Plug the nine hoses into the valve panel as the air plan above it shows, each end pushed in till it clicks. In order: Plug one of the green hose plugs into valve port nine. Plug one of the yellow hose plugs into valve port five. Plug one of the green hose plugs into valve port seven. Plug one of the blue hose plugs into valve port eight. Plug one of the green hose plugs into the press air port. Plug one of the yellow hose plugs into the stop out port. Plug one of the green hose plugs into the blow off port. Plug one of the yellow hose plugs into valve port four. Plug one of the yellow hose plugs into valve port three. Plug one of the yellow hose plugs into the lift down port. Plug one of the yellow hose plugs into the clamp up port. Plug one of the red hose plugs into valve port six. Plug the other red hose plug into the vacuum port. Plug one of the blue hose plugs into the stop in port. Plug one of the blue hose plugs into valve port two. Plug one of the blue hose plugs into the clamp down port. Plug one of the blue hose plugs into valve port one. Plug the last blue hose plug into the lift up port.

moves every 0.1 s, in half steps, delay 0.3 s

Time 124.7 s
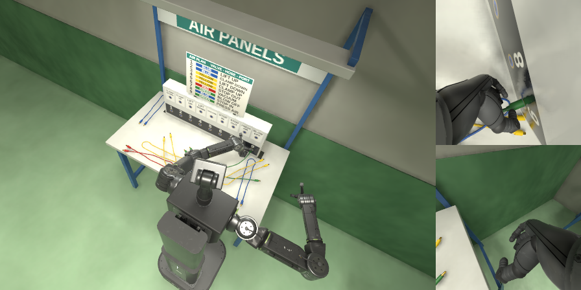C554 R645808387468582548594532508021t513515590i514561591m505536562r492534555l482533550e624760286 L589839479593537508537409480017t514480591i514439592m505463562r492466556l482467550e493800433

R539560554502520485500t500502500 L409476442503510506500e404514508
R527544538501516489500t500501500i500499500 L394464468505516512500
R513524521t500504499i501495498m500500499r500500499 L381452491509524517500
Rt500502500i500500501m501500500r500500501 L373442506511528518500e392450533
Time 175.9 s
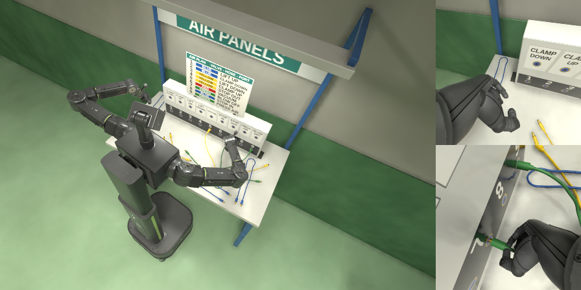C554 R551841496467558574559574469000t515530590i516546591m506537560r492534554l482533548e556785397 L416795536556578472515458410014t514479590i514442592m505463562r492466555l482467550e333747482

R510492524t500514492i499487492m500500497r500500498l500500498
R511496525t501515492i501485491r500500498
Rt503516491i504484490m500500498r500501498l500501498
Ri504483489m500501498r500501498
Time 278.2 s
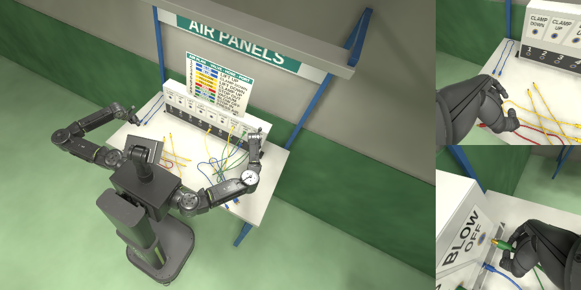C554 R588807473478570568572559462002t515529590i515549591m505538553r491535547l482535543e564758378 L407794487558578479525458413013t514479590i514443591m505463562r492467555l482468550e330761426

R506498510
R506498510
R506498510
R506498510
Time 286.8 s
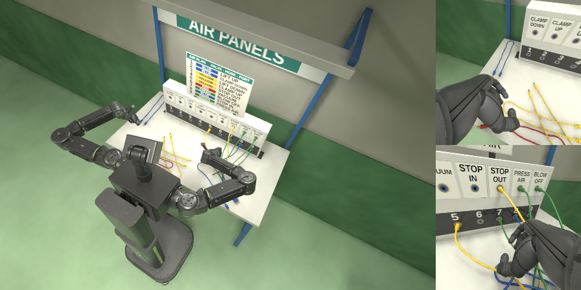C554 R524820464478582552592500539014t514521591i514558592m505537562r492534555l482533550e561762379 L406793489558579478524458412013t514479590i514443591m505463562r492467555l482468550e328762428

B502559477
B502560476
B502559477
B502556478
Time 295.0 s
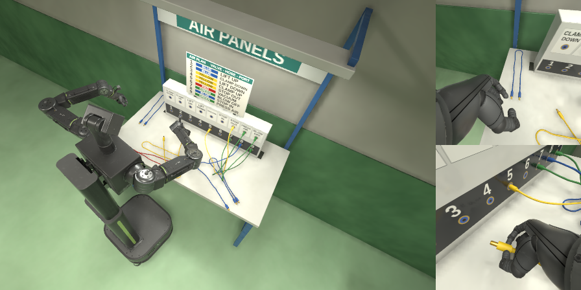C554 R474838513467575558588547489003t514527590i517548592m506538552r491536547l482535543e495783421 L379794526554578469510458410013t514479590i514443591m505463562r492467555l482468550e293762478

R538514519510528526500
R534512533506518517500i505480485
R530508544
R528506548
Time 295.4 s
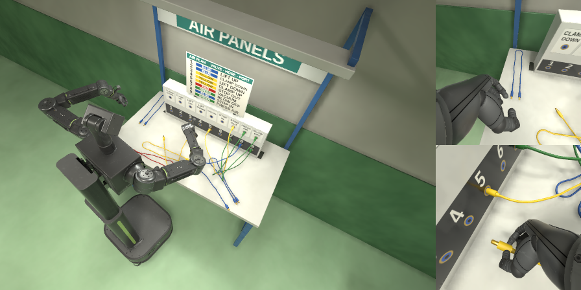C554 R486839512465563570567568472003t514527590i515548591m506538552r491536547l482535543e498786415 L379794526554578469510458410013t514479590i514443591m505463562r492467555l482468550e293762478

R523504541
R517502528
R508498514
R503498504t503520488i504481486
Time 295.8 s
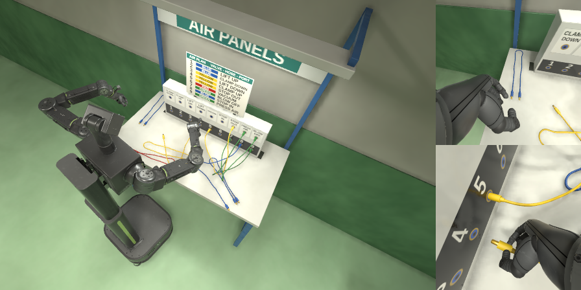C554 R491841519466558574559574468003t515528590i515548591m506538552r491536547l482535543e493787420 L378794526554578469510458410013t514479590i514443591m505463562r492467555l482468550e293762478

Rt502516491i503484490r500500499
Rt501511495i502489494m500500499r500501499
Rt502510495
hold
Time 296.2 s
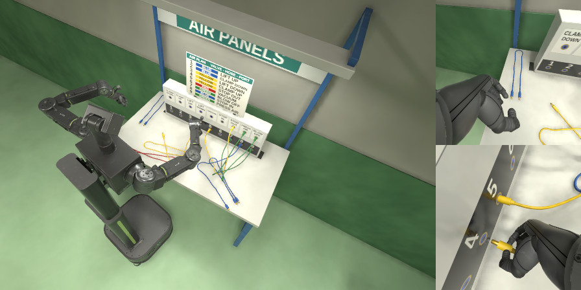C554 R493841523466558574559574469003t515528590i515548591m506538552r491536547l482535543e490787424 L378794526554578469510458410013t514479590i514443591m505463562r492467555l482468550e293762478

Rm500500501
R501498498
R503498502
R505500507
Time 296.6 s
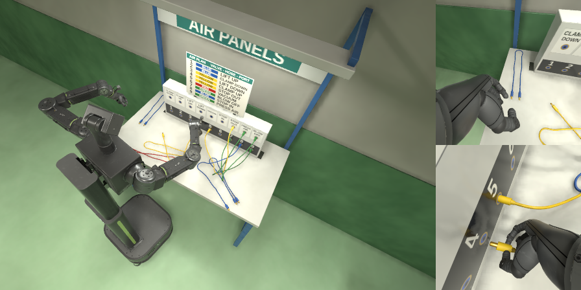C554 R493841524466558574559574469003t514527590i518548592m506538551r491537546l482535542e490787424 L378794526554578469510458410013t514479590i514443591m505463562r492467555l482468550e293762478

R506500510
R506500510
R507498508
R507498508
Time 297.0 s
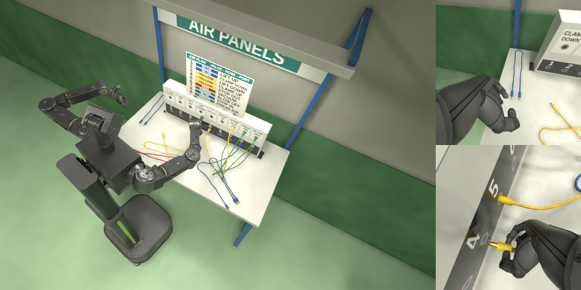C554 R494841524467558574559574469004t514527590i518548592m506538552r491537546l482535542e489787425 L378794526554578469510458410013t514479590i514443591m505463562r492467555l482468550e293762478

R507496508t504511495r500499500
R506498510
hold
R500498496t504513494i500488493
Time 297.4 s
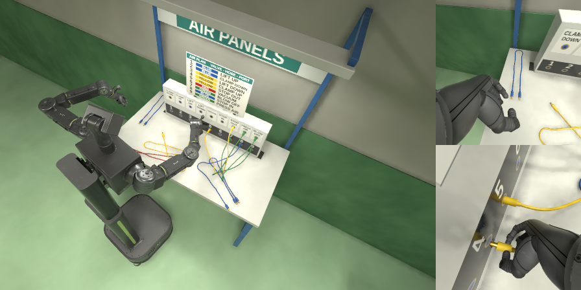C554 R495842526466558574559574469004t514527590i518548592m506538552r491537546l482535542e487786427 L378794526554578469510458410013t514479590i514443591m505463562r492467555l482468550e293762478

R498496495t505515493i500486491
Ri502487492
R499498497
Rt502515493
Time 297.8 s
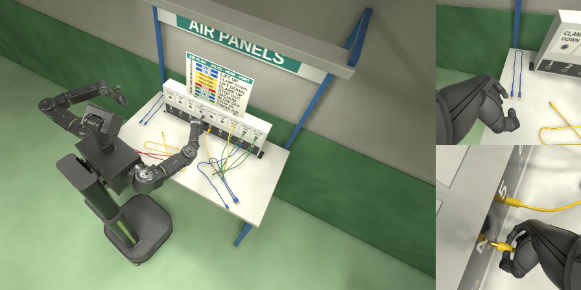C554 R495842527466558574559574469004t514527590i517548592m506538552r492536547l482535542e485786429 L378794526554578469510458410013t514479590i514443591m505463562r492467555l482468550e293762478

hold
Rt502513494i503488494
Rt502511495i502490495
R498498495
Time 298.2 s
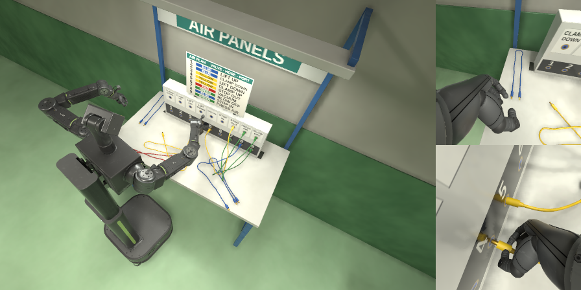C554 R495842527467558574560574469004t516527590i515548592m506538552r492536547l482535542e486786428 L378794526554578469510458410013t514479590i514443591m505463562r492467555l482468550e293762478

R497498494i502490494
R497500494
R496504495
R495508497
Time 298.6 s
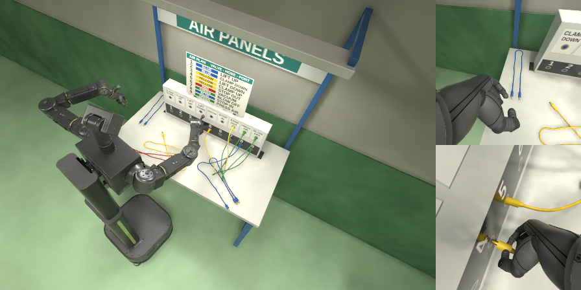C554 R495842527467558574559574469004t516527590i515548592m506538552r492536547l482535542e486786428 L378794526554578469510458410013t514479590i514443591m505463562r492467555l482468550e293762478

R497506501
R499502502
R503500504
R504498505
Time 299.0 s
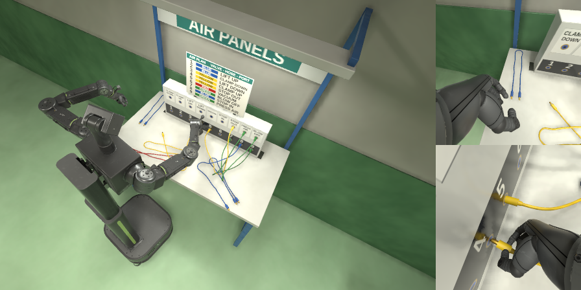C554 R495842527467558574559574469004t517527590i515548592m506538552r492536547l482535542e486786428 L378794526554578469510458410013t514479590i514443591m505463562r492467555l482468550e293762478

R504498505t501512495i503488493
R499498497t501515493i503485490
Rt503516492i504484489
Rt503516492
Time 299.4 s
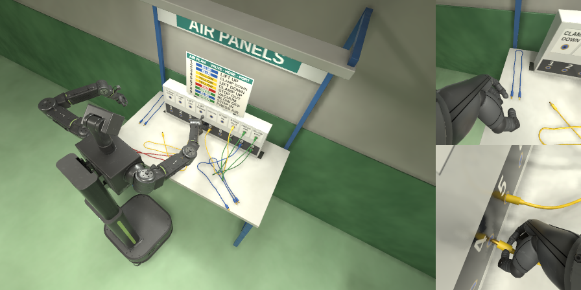C554 R494843528466558574559574469004t516527590i515548592m506538552r492536547l482535542e484786429 L378794526554578469510458410013t514479590i514443591m505463562r492467555l482468550e293762478

hold
R502498497
hold
Rt502517491i504483489
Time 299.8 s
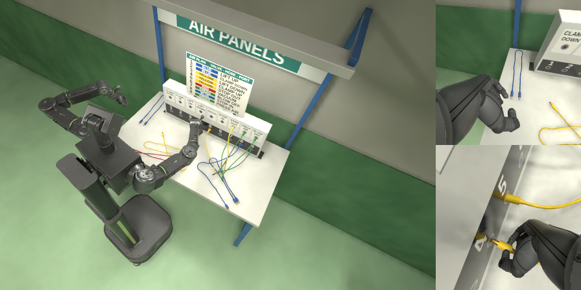C554 R494843528467558574559574469003t515527590i515548592m506538552r492536547l482535542e484786429 L379794526554578469510458410013t514479590i514443591m505463562r492467555l482468550e293762478

R500498496t502519490i504482487
R498498495t503521488i505480485
R499496493t503522487i505479484
R499492493t502518490i504482487
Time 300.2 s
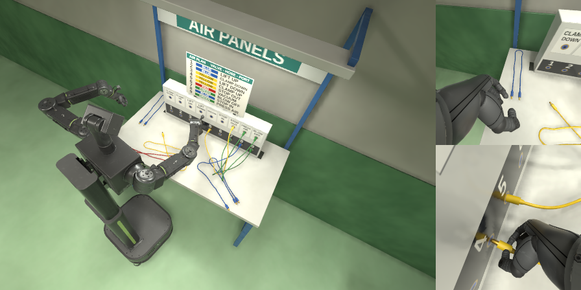C554 R494843528467558574559574469003t515527590i515548592m506538552r492536547l482535542e484786429 L378794526554578469510458410013t514479590i514443591m505463562r492467555l482468550e293762478

R500490496t502514493i503486491m500500499r500501499
R501492498t501510496i502489494
R502496501
R504498505
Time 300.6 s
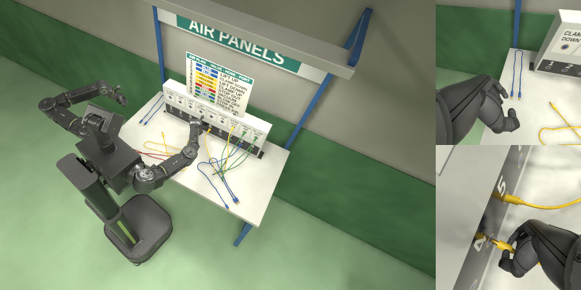C554 R494843527467558574559574469003t515527590i515548592m506538552r492536547l482535542e485786428 L378794526554578469510458410013t514479590i514443591m505463562r492467555l482468550e293762478

R504498505
R504496505t503512494i499488492m500500501r500500501
Rt504514493i500486490
R501496503t505516492i501484489
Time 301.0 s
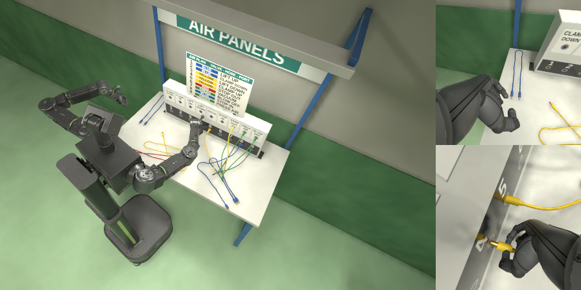C554 R495842527466558574559574469004t514527590i518548592m506538552r492537546l482535542e485786429 L378794526554578469510458410013t514479590i514443591m505463562r492467555l482468550e293762478

Rt505519490i502483488
Rt506521488i504482487
Rt507522486i505480485
R501498498
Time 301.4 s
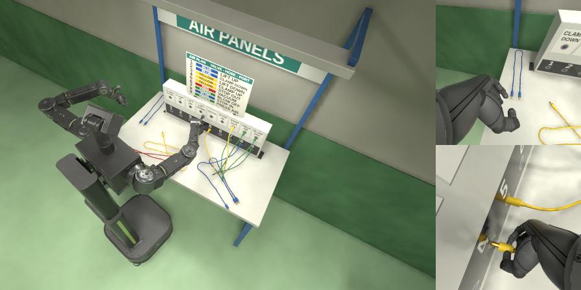C554 R495842528467558574559574469003t513527590i516548591m506538552r492537547l482535542e484786429 L378794526554578469510458410013t514479590i514443591m505463562r492467555l482468550e293762478

R498498495
R500500491
R503504490
R507506492t503518490i504483489r500500499
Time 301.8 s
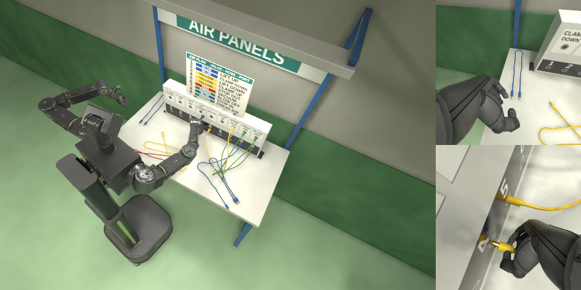C554 R495842528467558574559574469003t513527590i515548591m506538552r492537547l482535542e484786429 L378794526554578469510458410013t514479590i514443591m505463562r492467555l482468550e293762478

R507504495t503519490
R506502501t504521488i505481487
R507502504t504523486i505480485
R508500507
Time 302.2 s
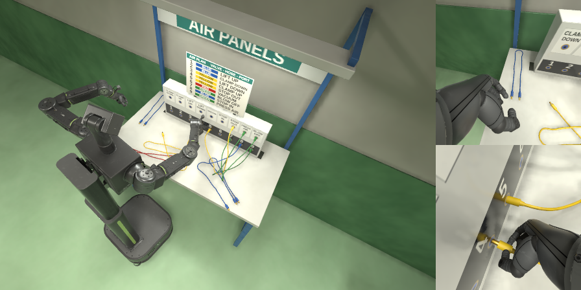C554 R495843527467558574560574469003t515527590i515548591m506538552r492537547l482535542e485786428 L378794526554578469510458410013t514479590i514443591m505463562r492467555l482468550e293762478

hold
R503498502
hold
hold
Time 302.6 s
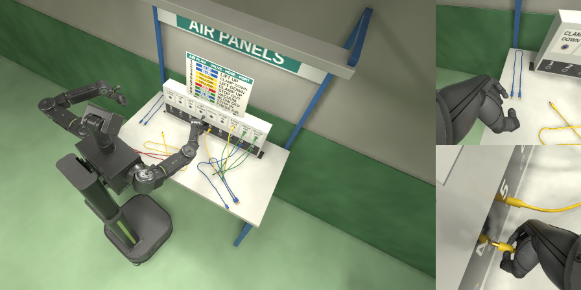C554 R496843528466558574560574469003t512527590i515548591m506538553r492537546l482535542e483786430 L378794526554578469510458410013t514479590i514443591m505463562r492467555l482468550e293762478

hold
hold
R503492502
R504488505
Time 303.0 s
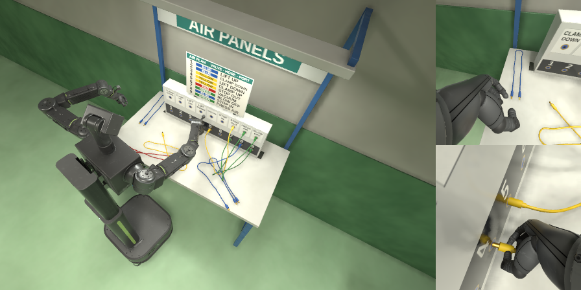C554 R496843528467558574560574469003t512528590i515548591m506538553r492537546l482535542e482786430 L378794526554578469510458410013t514479590i514443591m505463562r492467555l482468550e293762479

R505486507
R505484507t509522486i505480486
R505482507502500501500
R502482508
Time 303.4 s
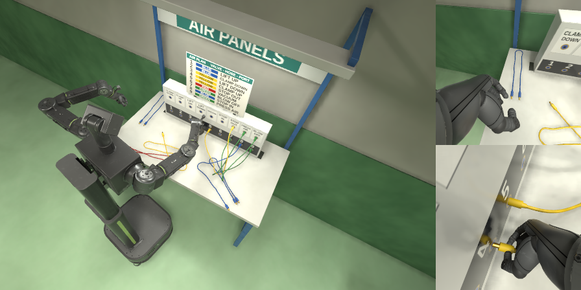C554 R496843528467558574560574468002t511528590i515548591m506538553r492537546l482535542e482786431 L378794526554578469510458410013t514479590i514443591m505463562r492467555l482468550e293762479

R504484509
R504490509t505523486i505478484
hold
hold
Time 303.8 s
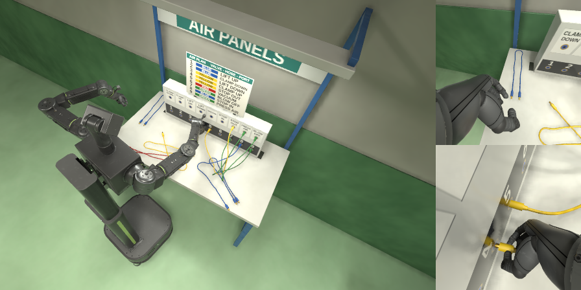C554 R497841529466558574559574469003t512528590i515548592m506538553r492537546l482535542e482785431 L378794526554578469510458410013t514479590i514443591m505463562r492467555l482468550e293762479

hold
hold
R499498502t507520488i505479485m500500501r500499501l500500501
R497500496t506511494i503489492m500499504l501498502
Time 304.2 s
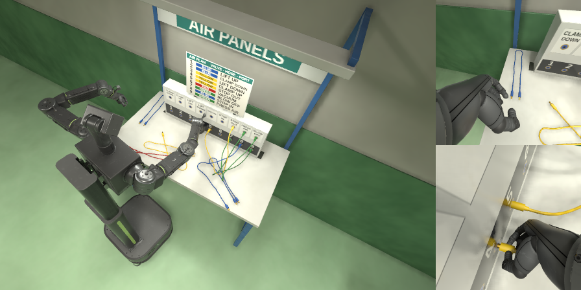C554 R497841530466558574559574468002t510529590i515549592m506538553r492537546l482535542e481784432 L378794526554578469510458410013t514479590i514443591m505463562r492467555l482468550e293762479

R493502492t505500500i500501498m500500506r500497505l501497504
R492502486t504496501i499506500m500499508r500498508l501498506
R487502481i499506500l500499505
R486500476t502497500i499505500l500500503
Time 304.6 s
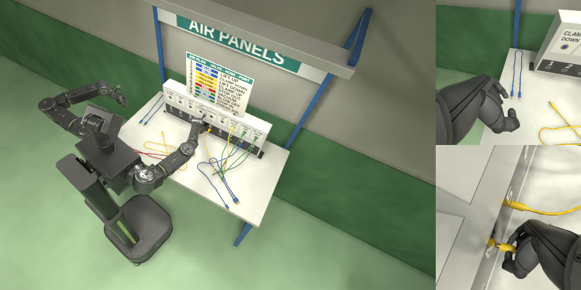C554 R497841530467558574559574468002t510528590i515549592m506537554r492536547l482535543e481784432 L378794526554578469510458410013t514479590i514443591m505463562r492467555l482468550e293762479

R488498480i500501500m499500502
Rt501500500r500500501l500500501
Rt500501500
Rt499502500i500498500
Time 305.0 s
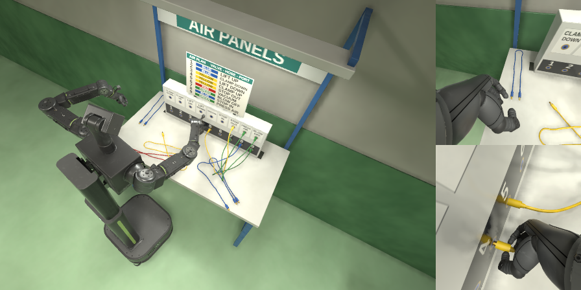C554 R496842528467558574559574469009t514524590i514555591m506536562r492534555l482532549e485786428 L378794526554578469510458410013t514479590i514443591m505463562r492467555l482468550e293762478

Rt499504500i500495500
Rt500504500
Ri500495500
Rt500502500i501495500
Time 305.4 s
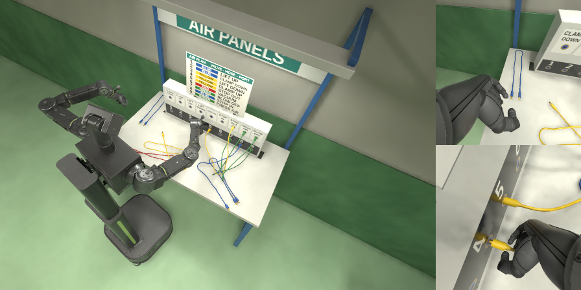C554 R495842526466558574559574469009t515524590i515555592m505536562r492534556l482532550e487787427 L378794526554578469510458410013t514479590i514443591m505463562r492467555l482468550e293762478

Ri501495500
Rt500502500i501494500
Rt501503498i501495497m500500499r500500499l500501499
Rt502510494i502490492m501500497r500500497l501500498
